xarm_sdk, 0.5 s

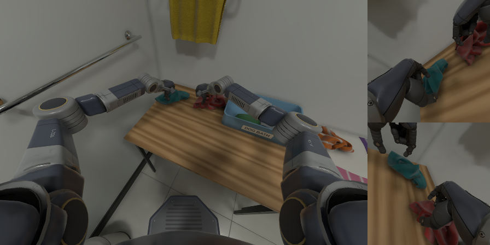R 697 -101 102, 14 6 -99, 89 43 15, 32, tips 15 14 124, 15 79 125, 6 44 74, -10 41 66, -21 39 60. L 704 79 124, 19 -9 -98, -89 41 -21, 28, tips 15 -17 124, 15 -77 125, 6 -43 74, -10 -40 66, -22 -39 60. Base. Head 0 52. Camera 110 0 618, 61 0 -79, 0 -100 0
right.set_servo_cartesian([696.9, -100.8, 102.1, 171.1, 0.1, 115.6])
right.set_gripper_position(284)
right.move_thumb(14.9, 14.3, 124.5)
right.move_index(15.1, 79.2, 125.3)
right.move_middle(5.7, 43.6, 74.1)
right.move_ring(-9.8, 40.7, 65.5)
right.move_little(-21.1, 39.5, 59.6)
left.set_servo_cartesian([704.3, 79.1, 124.1, -167.8, 0.1, -114.5])
left.set_gripper_position(248)
left.move_thumb(15.0, -17.0, 124.1)
left.move_index(15.4, -76.6, 125.1)
left.move_middle(6.4, -43.4, 74.2)
left.move_ring(-9.8, -40.2, 66.2)
left.move_little(-21.6, -39.0, 60.0)
base.move(0.0, 0.0, 0.0)
head.move(0.0, 52.0)

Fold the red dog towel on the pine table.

right.set_servo_cartesian([710.5, -77.3, 66.5, 171.8, -0.1, 124.8])
right.set_gripper_position(287)
right.move_thumb(15.5, 13.9, 124.5)
right.move_index(15.2, 79.4, 125.3)
right.move_middle(5.7, 43.5, 74.2)
right.move_ring(-9.8, 40.8, 65.3)
right.move_little(-20.8, 39.5, 59.7)
left.set_servo_cartesian([700.2, 89.3, 127.2, -168.2, -0.1, -110.1])
left.set_gripper_position(249)
left.move_thumb(15.1, -17.5, 124.4)
left.move_index(15.3, -75.8, 125.2)
left.move_middle(6.4, -43.4, 74.6)
left.move_ring(-9.8, -40.2, 66.0)
left.move_little(-21.4, -39.0, 59.4)
base.move(0.1, -0.1, 0.0)
